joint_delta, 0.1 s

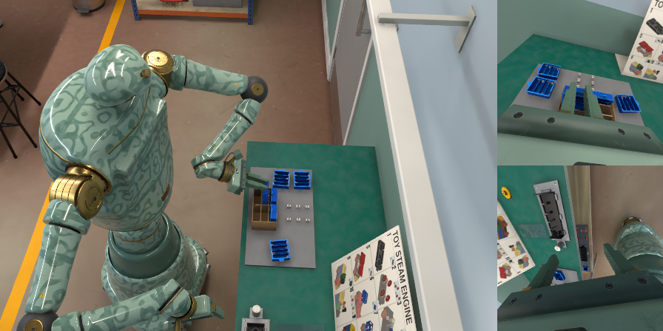R joints 20 75 -25 123 96 -82 -51, 404 -341 961, 27 22 -94, -88 -34 -33, 85. L joints 80 23 -126 125 59 -143 6, 431 148 934, 87 23 -43, 24 -97 -1, 15. Torso joints 369. Base. Camera 641 -751 2234, -17 59 -79, 96 29 1

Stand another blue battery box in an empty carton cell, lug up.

R500501500501500500500500 L489489482472472527497495 B500500500
